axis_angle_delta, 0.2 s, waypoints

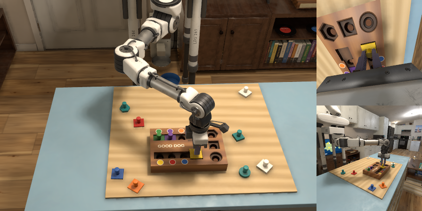R 824 89 85, 0 0 -100, 100 2 0, 17. Base. Camera 1606 -74 1093, -71 2 -71, 3 100 0

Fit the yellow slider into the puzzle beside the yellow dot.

position: 0.0 0.0 -0.6; gripper: 0.7
base: 0.0 0.0 0.0
